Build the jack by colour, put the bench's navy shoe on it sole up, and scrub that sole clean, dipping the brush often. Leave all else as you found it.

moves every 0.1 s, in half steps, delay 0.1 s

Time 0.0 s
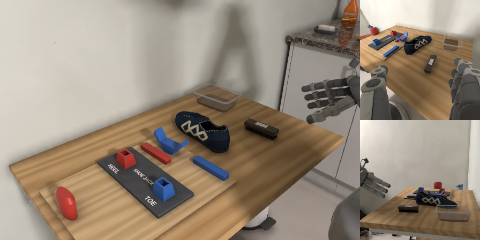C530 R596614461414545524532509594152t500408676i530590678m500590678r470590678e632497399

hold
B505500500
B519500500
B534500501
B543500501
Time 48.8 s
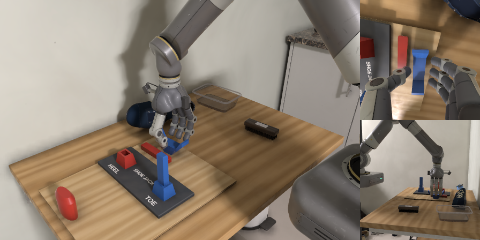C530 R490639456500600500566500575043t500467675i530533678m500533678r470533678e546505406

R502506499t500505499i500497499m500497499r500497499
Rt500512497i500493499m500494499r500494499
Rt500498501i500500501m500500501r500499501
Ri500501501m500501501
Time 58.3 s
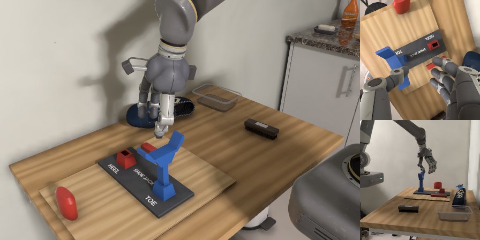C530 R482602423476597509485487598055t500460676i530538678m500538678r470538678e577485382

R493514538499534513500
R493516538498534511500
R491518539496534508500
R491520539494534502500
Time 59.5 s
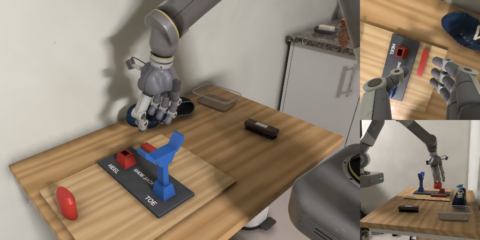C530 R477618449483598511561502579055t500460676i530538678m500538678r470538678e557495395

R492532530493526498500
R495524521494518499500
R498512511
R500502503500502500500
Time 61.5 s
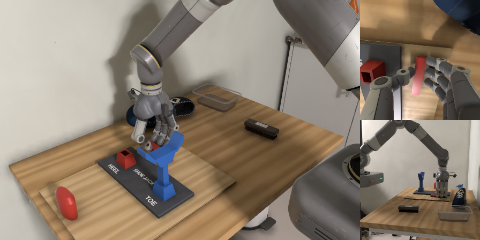C530 R477643457500600500572500569024t500476674i530523677m500524677r470523677e538512409

R502502499t500494502
Rt500498501
R500500500t500504500i500496500m500496500r500496500
R498502501t500506500i500495500m500495500r500495500
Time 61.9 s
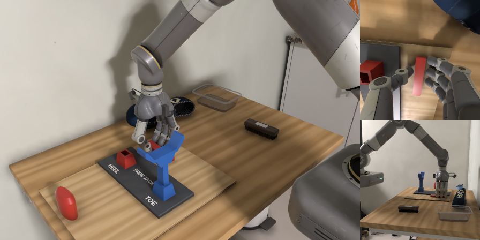C530 R477643457500600500572500569029t500472676i530525678m500525678r470525678e538512409

R501506502t500506500i500495500m500495500r500495500
Rt500506500i500495500m500495500r500495500
Rt500500499i500500499m500495500r500495500
R500502500t500502500i500499500m500499500r500499500
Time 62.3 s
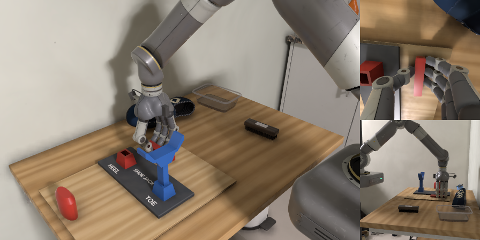C530 R477643457500600500572500569021t500476677i530521679m500520679r470519679e538512409

Rt500511496i500494498m500495498r500496498
Rt500521492i500489497m500491497r500492497
Rt500527488i500486495m500487495r500488495
hold
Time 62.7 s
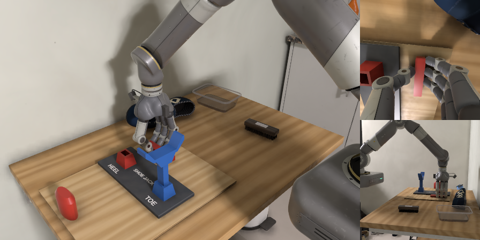C530 R477644457500600500572500569018t500478676i530520678m500520678r470519678e538513409

Ri500486495m500487495r500487495
R500498500
R500474500501498502500
R499450498504494505500
R497446492511488509500
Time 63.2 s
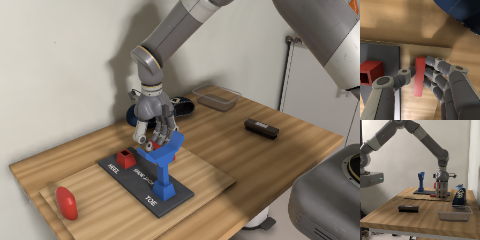C530 R477640457499600501571500570018t500478676i530520678m500519678r470519678e540509407

R493460488518480511500
R492472486521476515500
R493478488522476516500
R493482488523476518500
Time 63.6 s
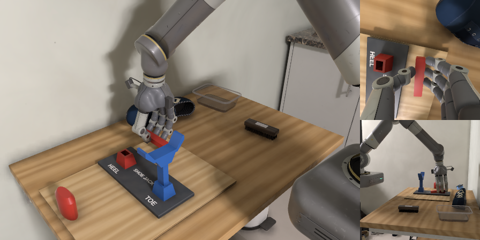C530 R476632455488598513560496580018t500478676i530520678m500519678r470519678e547501400

R492484486523474518500
R492484486522474516500
R493484488522476516500
R493486488522476516500
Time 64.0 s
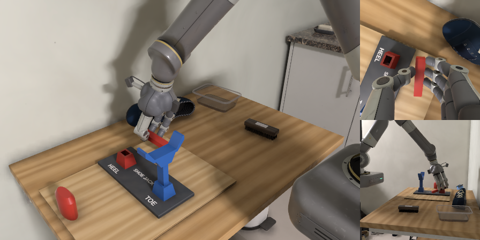C530 R473628453471592526544488589018t500478676i530520678m500519678r470519678e553496394

R492484486523474518500
R492484489523474518500
R493486490520476517500
R492486489519474519500
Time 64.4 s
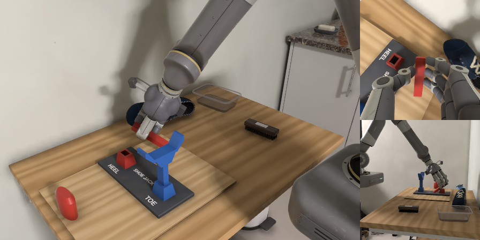C530 R471625450454582534528478593018t500478676i530520678m500519678r470519678e556493389

R493484490515474521500
R494484492508474521500e521496529
R494486492501472522500e523500542
R492488493494472522500
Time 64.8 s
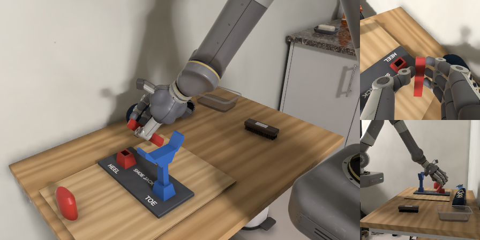C530 R469621448435570530514472595018t500478676i530520678m500519678r470519678e561493394

R494488495489474523500
R495488496487474522500
R494488495485472521500
R493488498484472522500
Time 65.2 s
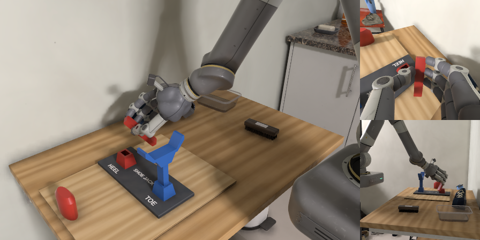C530 R467619446421560511498480598018t500478676i530520678m500519678r470519678e565495406

R493490498484472522500t500524490m500486495
R492490499484472522500
R492490499484472522500
R493490498485472523500
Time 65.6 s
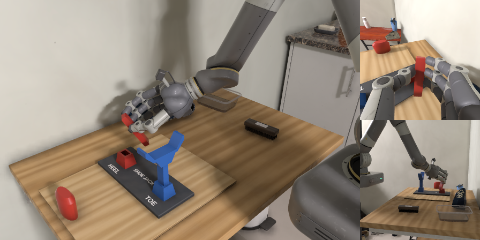C530 R465616444412546486480490597018t500478676i530520678m500519678r470519678e565502420

R493490498485474523500
R492490499484474522500
R490490497484472522500e490556561
R490490497485472523500
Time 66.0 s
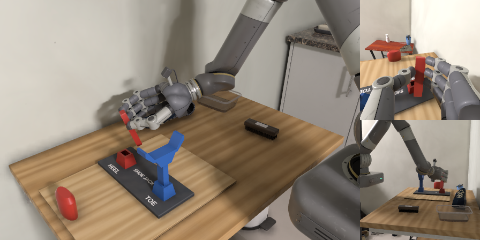C530 R464613442411528464461496592018t500478676i530520678m500519678r470519678e565512433

R489490495485472523500
R490492497485474523500
R492494496485476521500
R492508496489480515500
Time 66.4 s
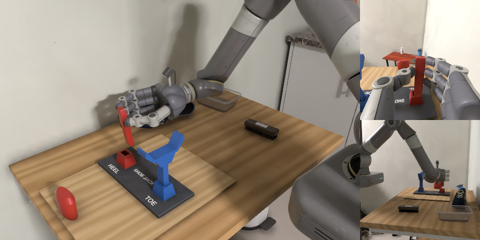C530 R462611441418509444443498582018t500478676i530520678m500519678r470519678e564526445

R495524496493486510500
R499524498495494506500
R500510500
hold
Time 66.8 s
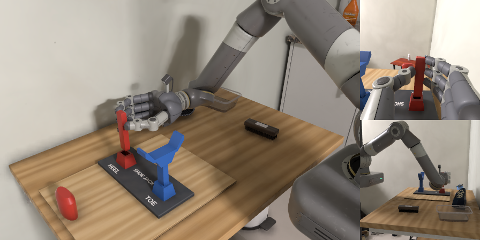C530 R461614440423500436436498577018t500478676i530520678m500519678r470519678e562535450

hold
hold
R499502498
R499504498
R499504498
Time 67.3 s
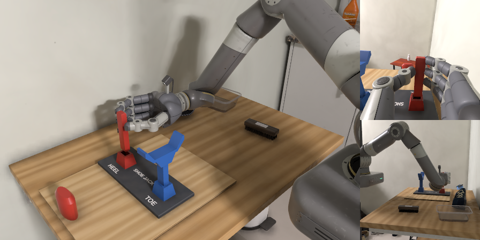C530 R461615440423500437437498577018t500478676i530520678m500519678r470519678e562535450

R500504497
R500506497
R500508500
R500510500
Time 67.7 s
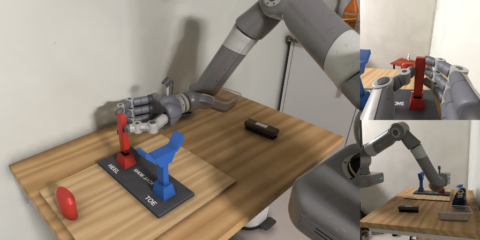C530 R461616440423500437437498577018t500478676i530520678m500519678r470519678e561536451

R500510500
R500510500
R500512500
R500512500
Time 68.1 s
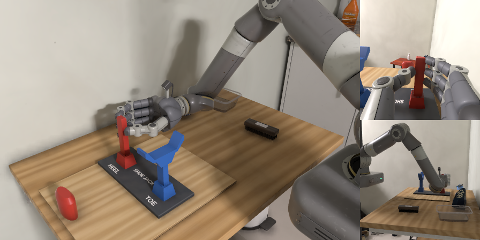C530 R461619440423500437437498577018t500478676i530520678m500519678r470519678e561538452

R500510500
R500510500
R500510500
R500510500
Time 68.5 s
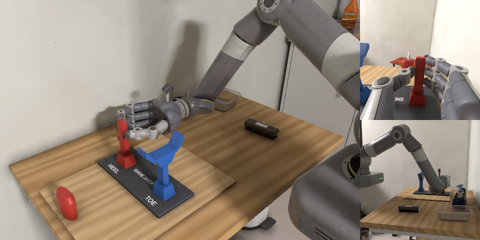C530 R461621440423500437437498577018t500478676i530520678m500519678r470519678e560540452

R500510500
R500512500
R500512500
R501510502
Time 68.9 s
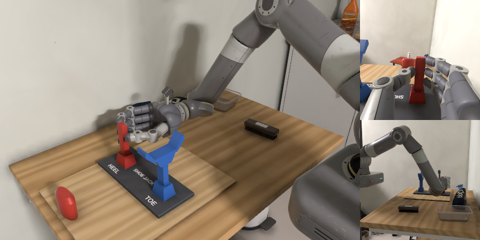C530 R461624440423500437437498577018t500478676i530520678m500519678r470519678e560542453

R501510502
R500510500
R500510500t500523490m500485494
R500508500
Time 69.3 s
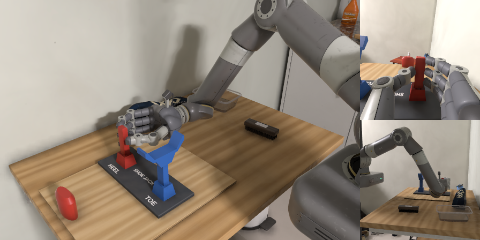C530 R461626440423500436436498577018t500478676i530520678m500519678r470519678e559544454

R500500500
hold
R500500500500500500500
hold
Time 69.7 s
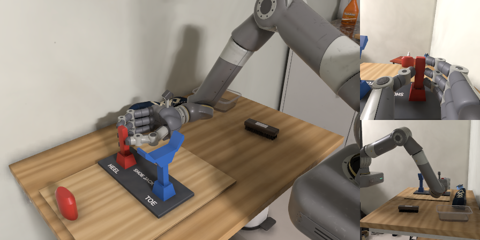C530 R461626440423500437437498577018t500478676i530520678m500519678r470519678e559543453

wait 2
R500504500t500519493i500489496m500488495r500489496
R500506500t500507498i500496499m500495499r500496499
Rt500499500i500501500m500501500r500501500
Rt500498500i500502500m500502500r500502500
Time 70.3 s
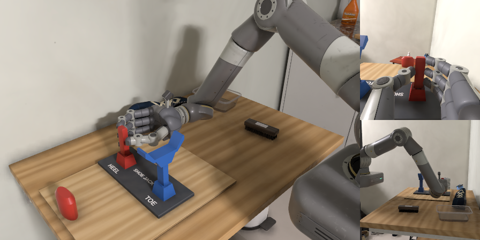C530 R461626440423499436437498577020t500477676i530521678m500520678r470519678e559544454

Rt500497500i500503500m500503500r500503500
Rt500497500i500504500m500504500r500504500
Rt500489500i500510500m500511500r500512500
Rt500486500i500514500m500515500r500515500
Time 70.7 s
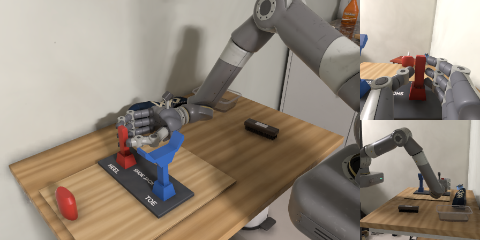C530 R461627440423500437437498577030t500472676i530526678m500526678r470525678e559544454

hold
Rr500507500
hold
R500498500r500502500
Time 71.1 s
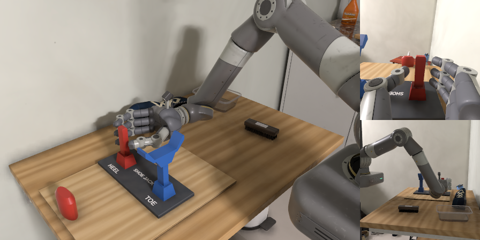C530 R461627440423500437437498577053t500461676i530537678m500537679r470537678e559544454

R502476499503500498500t500493500i500506500m500506500r500507500
R502446499507500492500r500506500
R502424499513500483500e517406455
R500414500518500477500
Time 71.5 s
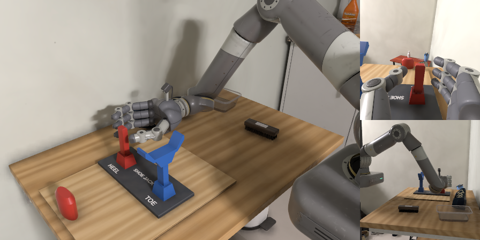C530 R461617440423508437437498577064t500455676i530542678m500543678r470543678e561532448

R495412494520506476500
R491416481518516477500
R487434472515524479500
R486462471509530481500
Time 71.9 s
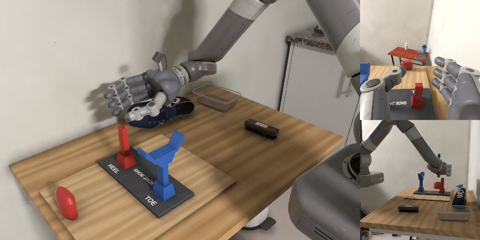C530 R459600437420529448445498584065t500454676i530543678m500543678r470543678e565507428

R482482469505532484500
R480490465505534484500
R477492462504534482500
R477496462504532482500
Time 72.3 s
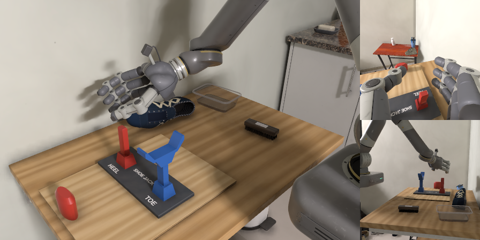C530 R454597430414542471468501595065t500454676i530543678m500543678r470543678e568496410

R476500460504532482500
R477502458504534482500
R475502456504534482500
R473504456503532480500
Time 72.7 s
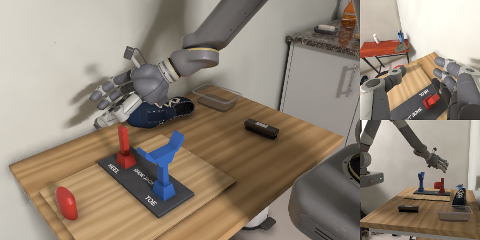C530 R449598421416554493493501600066t500454676i530543678m500543678r470543678e570490396

R473506460501530482500
R477506465500526483500
R479506468498522484500
R481506474498520487500
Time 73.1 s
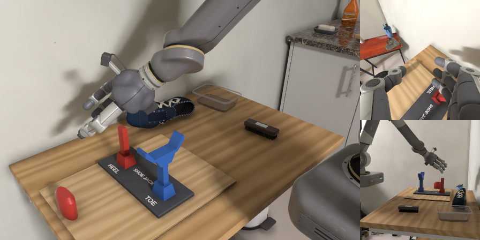C530 R444599414424564509513501599066t500454676i530543678m500543678r470543678e567489388

R485508476497516490500
R485506476497514490500
R486508481496516488500
R481510474497520485500
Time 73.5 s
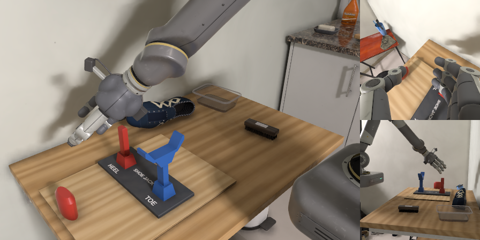C530 R441601409431571516525502597066t500454676i530543678m500543678r470543678e563489380

R476514468494526482500e460514452
R472518461492530479500
R471520464491530477500
R474524467489530478500
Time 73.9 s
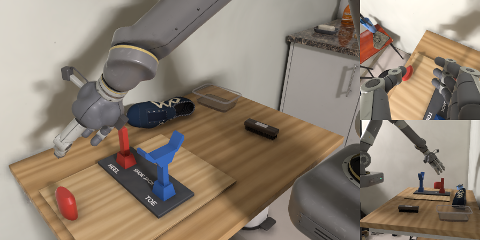C530 R436606401447582524545503589066t500454676i530543678m500543678r470543678e553493372

R475528466489528478500
R476534468487526479500
R476538470487526479500
R482536479490522483500
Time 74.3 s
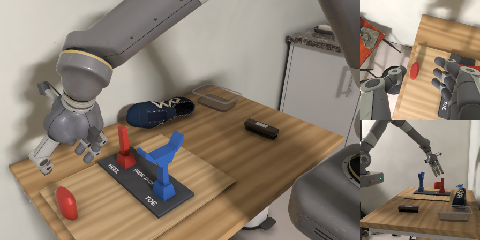C530 R431613394467591525563502578066t500454676i530543678m500543678r470543678e540501369

R487530482492516486500
R493518490494510492500
hold
R500500500
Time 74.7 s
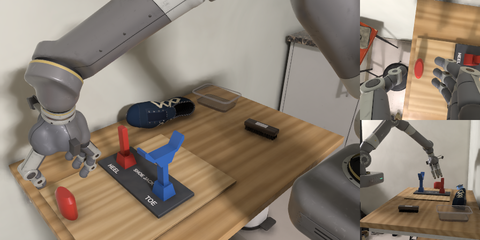C530 R429618392475594524569500572066t500454676i530543678m500543678r470543678e533506369

hold
Rt500502500i500498500m500498500r500498500
R500516500t500505500i500495500m500495500r500495500
R501540502500504500500i500495500m500494500r500495500
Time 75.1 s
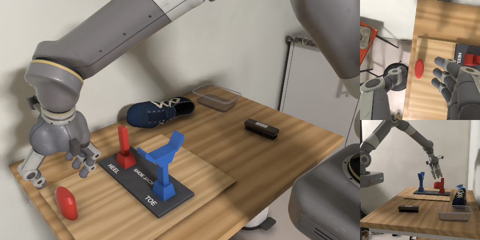C530 R429619392475594524569500572063t500456676i530541678m500542679r470541678e533506369

R501562502t500505500i500494500m500494500r500495500
R500568500500504500500t500506500i500494500m500494500r500495500
R500562500t500506500i500494500m500494500r500495500
R500550500t500506500i500494500m500494500r500495500
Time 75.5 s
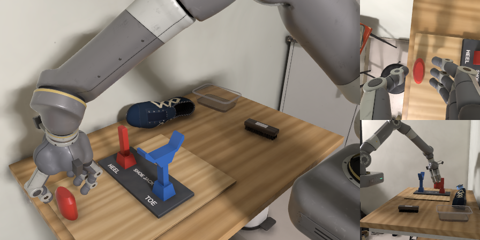C530 R429632392476594524572500570049t500462676i530534679m500534679r470535678e527512368

R502534499t500506500i500494500m500494500r500495500
R502520499t500506500i500494500m500494500r500495500
R500510500t500506500i500494500m500494500r500495500
R500506500t500506500i500494500m500494500r500495500
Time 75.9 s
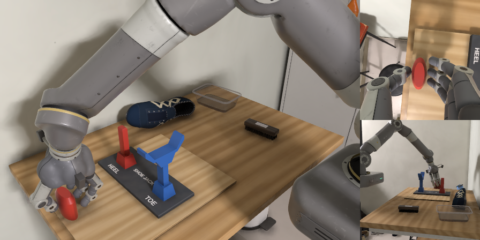C530 R429638392476594524571500570035t500468676i530527678m500527679r470529678e525514367

Rt500506500i500494500m500494500r500495500
Rt500501500i500494500m500499500r500495500
R501502502i500494500m500499499r500495500
Rt500500499i500494500r500495500
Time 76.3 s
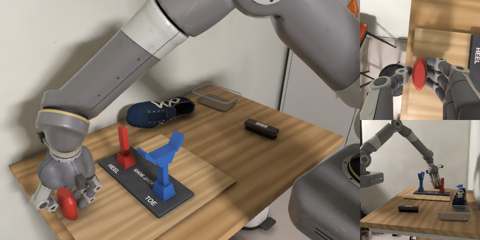C530 R429638392476594524571500570032t500470677i530520679m500526679r470524678e525514367

Ri500494500r500495500
Ri500499500r500495500
Rt500504499i500498499r500499500
Rt500514496i500494497m500494498r500495498
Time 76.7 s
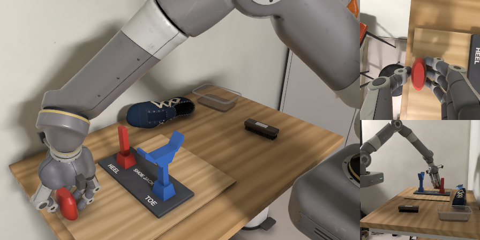C530 R429639392476594524571500570033t500469676i530518679m500525678r470520679e525515367

Rt500523492i500489495m500489496r500491496
Rt500526490i500486495m500487496r500488495
R500498500
R501480502m500487496r500487495
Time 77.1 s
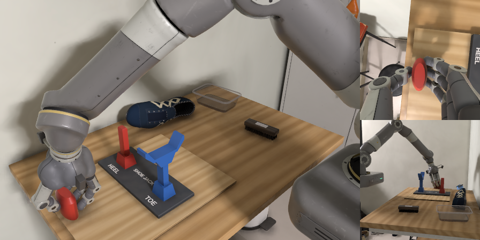C530 R429639392476594524571500570029t500472675i530517678m500524678r470520678e525515367

R504454505
R516434525
R534430550502502499500
R544436570502504499500
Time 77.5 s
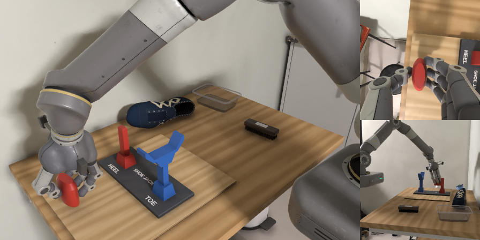C530 R433626397476594525572500570029t500472675i530517678m500524678r470520678e532508370

R549442578
R552444581500504497500
R552442581
R551442579502504499500
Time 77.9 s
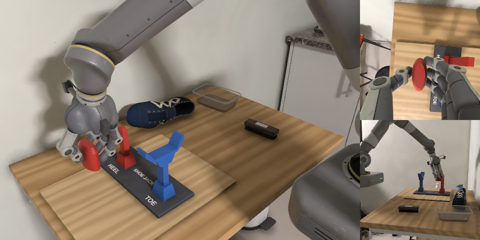C530 R444614415477594526573499568029t500472675i530517678m500524678r470520678e543499376

R552444581502504499500
R551446579500504497500
R550450575500504497500
R538472559
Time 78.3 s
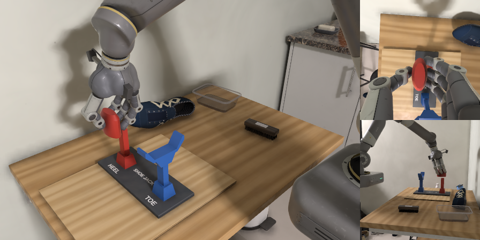C530 R455602432479594527575498566029t500472675i530517678m500524678r470520678e553494381

R524504537502502499500
R510516520
hold
R503500500
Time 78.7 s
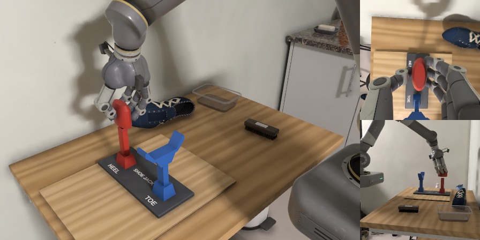C530 R458603438480594528576497565029t500472675i530517678m500524678r470520678e553494382

hold
hold
R497502500
R499504498
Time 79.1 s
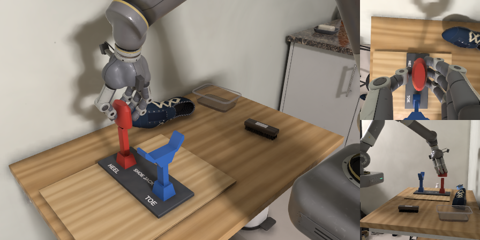C530 R458603437480594528576497565029t500472675i530517678m500524678r470520678e553494382

R499506498
R499506498e498502507
R499508498
R500510500
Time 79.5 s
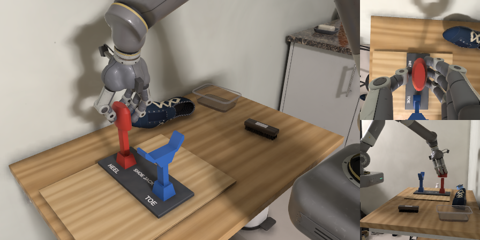C530 R458605437480594528576497565029t500472675i530517678m500524678r470520678e553494383

R502510499
R500510500
R500510500
R500510500
